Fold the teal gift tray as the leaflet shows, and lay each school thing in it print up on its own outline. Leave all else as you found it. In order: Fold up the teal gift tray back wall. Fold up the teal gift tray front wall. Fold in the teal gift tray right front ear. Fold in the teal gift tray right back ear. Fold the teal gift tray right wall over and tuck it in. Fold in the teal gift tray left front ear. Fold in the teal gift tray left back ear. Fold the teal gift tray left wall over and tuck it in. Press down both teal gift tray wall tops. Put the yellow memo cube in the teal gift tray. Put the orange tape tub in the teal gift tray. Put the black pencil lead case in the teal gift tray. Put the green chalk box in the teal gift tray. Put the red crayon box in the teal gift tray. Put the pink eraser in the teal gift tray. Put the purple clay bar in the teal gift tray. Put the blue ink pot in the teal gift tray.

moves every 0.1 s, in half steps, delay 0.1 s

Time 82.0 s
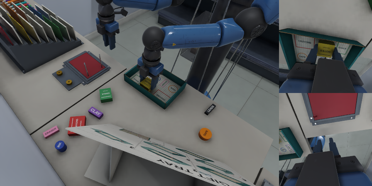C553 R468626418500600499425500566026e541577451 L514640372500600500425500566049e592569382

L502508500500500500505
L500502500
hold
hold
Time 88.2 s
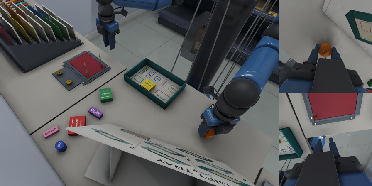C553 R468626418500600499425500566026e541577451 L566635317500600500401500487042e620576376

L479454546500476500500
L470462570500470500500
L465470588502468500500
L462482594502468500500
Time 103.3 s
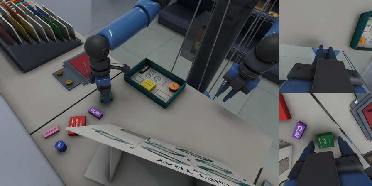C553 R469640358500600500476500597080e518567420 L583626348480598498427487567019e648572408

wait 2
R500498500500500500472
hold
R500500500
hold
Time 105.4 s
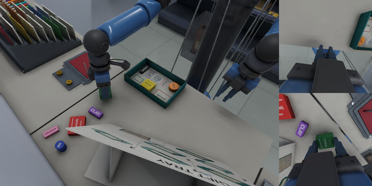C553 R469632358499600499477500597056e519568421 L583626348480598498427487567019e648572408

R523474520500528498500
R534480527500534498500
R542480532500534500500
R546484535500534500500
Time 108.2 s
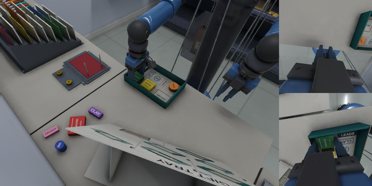C553 R501640383500600500565500576065e543577451 L583626348480598498427487567019e648572408

hold
hold
hold
R500496500493496507500
R500492500484494514500
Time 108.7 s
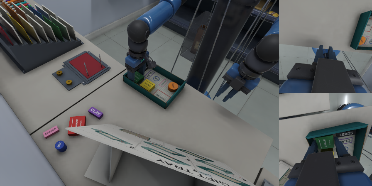C553 R501640383499600499564501576060e544577452 L583626348480598498427487567019e648572408

R500492502479496517500
R500492500482500516500
R500494500488500510500
R500498500
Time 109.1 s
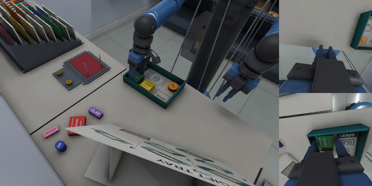C553 R501638383488598485562519576060e548576461 L583626348480598498427487567019e648572408

hold
R500502500500500498487
R500500500
hold
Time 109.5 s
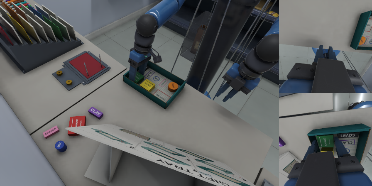C553 R501638383487598484561520577060e549576461 L583626347480598498427487567019e648572408

hold
hold
hold
hold
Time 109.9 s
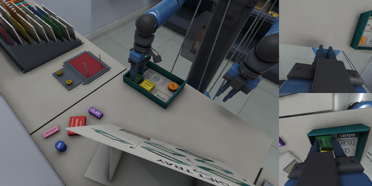C553 R501638383488598484561520577047e548576461 L583626348480598498427487567019e648572408

hold
R502488502 L526504528
R502476502 L553506556498498502500
R502464502 L561500567
R502456502500502500534 L556496563498498502500
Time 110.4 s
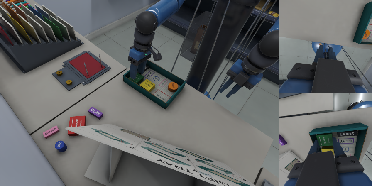C553 R501633383488598484561520577047e549576461 L592626357480598497427487567019e658566418

R498452498497508495500 L533498537
R493446489493514491500 L511500510
R487428480493518491500
R481412475493518491500
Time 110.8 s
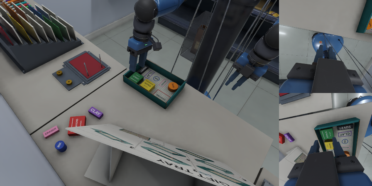C553 R500622382491598482568520571047e548577460 L597626362479598496426487566019e663562423

R479404475493518489500
R476406470493518489500
R466420459492518489500
R453440447492518489500
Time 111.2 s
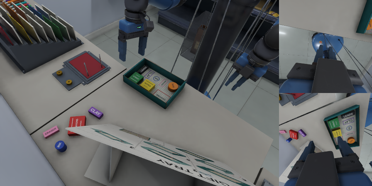C553 R495602375495597477578518559080e542577450 L596626362479598496426487566019e662562423

R441468435493518491500
R432490426493518491500
R430498421492518489500
R432498424491518491500
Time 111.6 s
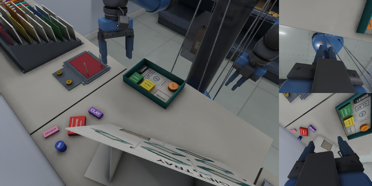C553 R479596358501596471588513545081e526572431 L596626362479598496426487566019e662562423

R432498424491518491500
R432500422491518491500
R432500424491518491500
R430498423491518491500
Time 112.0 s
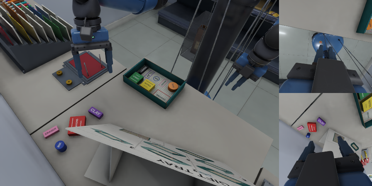C553 R464595341504594465594508532081e513564418 L596626362479598496426487566019e662562423

R430498421491518491500
R434500424491518493500
R446500440491518493500
R462498458491518491500
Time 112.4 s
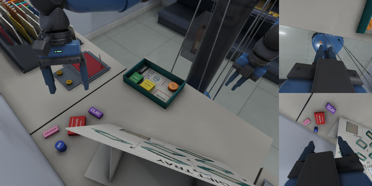C553 R450595325506591459598502518081e501552407 L596626362479598496426487566019e662562423

R481500479
R495500493498504500500
R502500500
hold
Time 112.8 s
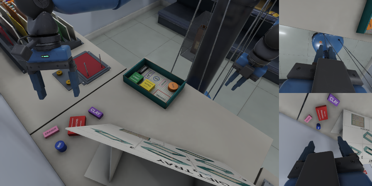C553 R448595322506590457599500513081e499549405 L596626362479598496426487566019e662562423

hold
R500508500 L500506500
R500522500e500520500 L500520500e500518498
R500536500e500538500 L500534500e500538500
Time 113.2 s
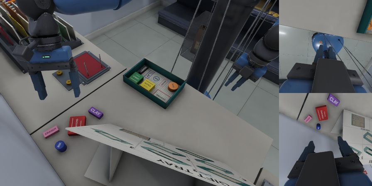C553 R448597322506590457599500513081e499551405 L596628362479598496426487566019e662564423

R500546500e500546500 L500544500e500546500
R500550500e500544500 L500552500e500544498
R500550500e502542502 L500550500e500542498
R500542500e500540500 L500542500e500540500
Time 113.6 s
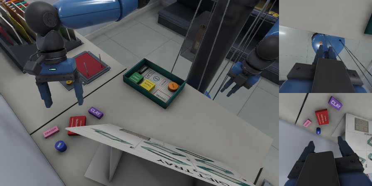C553 R448609322506590457599500513081e499561405 L596639362479598496426487566019e662574423

R500536500e500540500 L500538500e500540500
R500538500e500542500 L500540500e500542500
R500542500e500542500 L500540500e500542500
R500540500e500542500 L500540500e500542500
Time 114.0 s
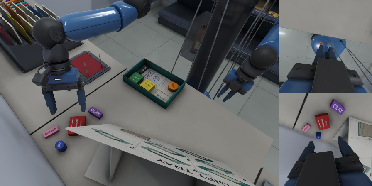C553 R448616322506590457599500513081e499568405 L596648362479598496426487566019e662581423

R500538500e500542500 L500540500e500542500
R500538500e500542500 L500538500e500542500
R500530500e500542500 L500528500e500540500
R502514500e500528500 L500516502e500526500
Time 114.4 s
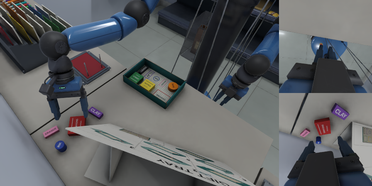C553 R448626322506590457599500513081e499580405 L596657362479598496426487566019e662592423

L500504502
hold
R500502502
hold
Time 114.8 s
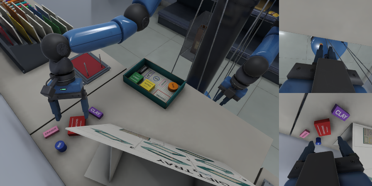C553 R448626322506590457599500513081e499581405 L596657362479598496426487566019e663593423

hold
R498530500
R496560499
R498562500
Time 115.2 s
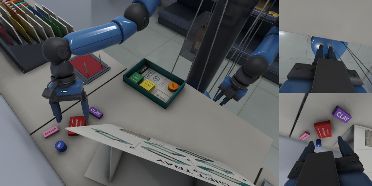C553 R447633322506590457599500513081e499581405 L596657362479598496426487566019e663593423

R498550500
R500534500
R500518502
hold
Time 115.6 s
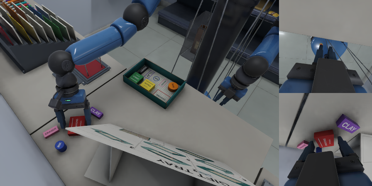C553 R447641322506590457599500513081e499580405 L596657362479598496426487566019e663593423

hold
R500500500500502500472
hold
hold
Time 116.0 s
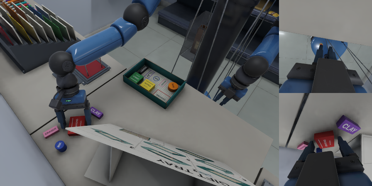C553 R447641322505590457599500512081e499580405 L596657362479598496426487566019e663593423

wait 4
R500498500500500500496
hold
hold
hold
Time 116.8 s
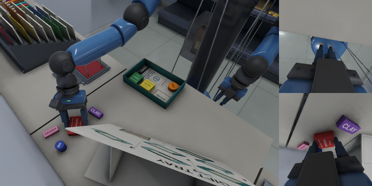C553 R447641322505590457599500512055e499580405 L596657362479598496426487566019e663593423

R500500500
R500492500
R500480500
R502466500
R502456500
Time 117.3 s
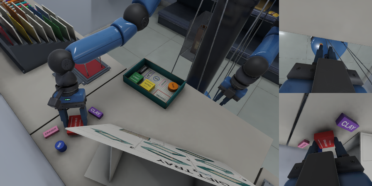C553 R447637322505590457599500512055e499581405 L596657362479598496426487566019e663593423

R513454506498494500500
R536458515498484502500
R559468527500480502500
R576474535500478502500
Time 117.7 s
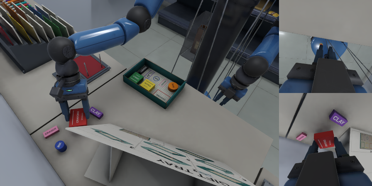C553 R452629324507590456598501520055e501584407 L596657362479598496426487566019e663593423

R585482540500478502500
R591492541500478502500
R591500541498476500500
R591502541498476500500
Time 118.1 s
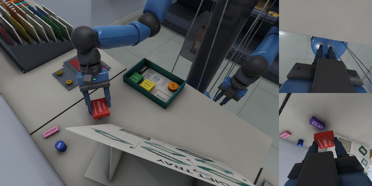C553 R474626334514590458593504538055e515596418 L596657362479598496426487566019e663593423

R591502541500478502500
R591500541500478502500
R591500541500478500500
R591502541500478500500
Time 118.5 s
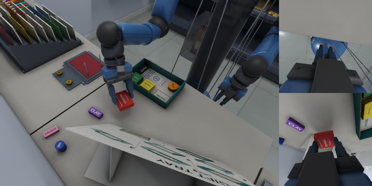C553 R494626344519590460585505552055e526603427 L596657362479598496426487566019e663593423

R593502542498476502500
R591500541498476502500
R591500541500478502500
R589500541500478500500
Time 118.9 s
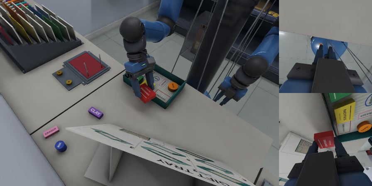C553 R514626353524590463574508566055e536607438 L596657362479598496426487566019e663593423

R579500538500478500500
R561502529500478502500
R538502518498482502500
R515500508
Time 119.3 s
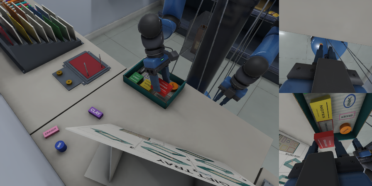C553 R528626359528590466563509577055e540608445 L596657362479598496426487566019e663593423

hold
hold
hold
R506528503
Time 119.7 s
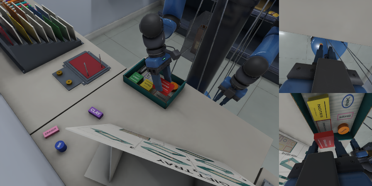C553 R528626360529590466563509577055e541608446 L596657362479598496426487566019e663593423

R507556505
R504558503
R496546497500500500500
R496534497
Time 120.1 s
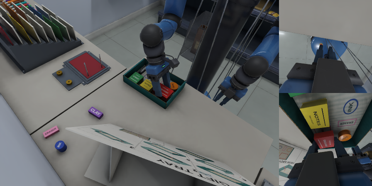C553 R529638360529590466563509578055e543608450 L596657362479598496426487566019e663593423

R498520498502500500510
R500508498500500500504
hold
hold
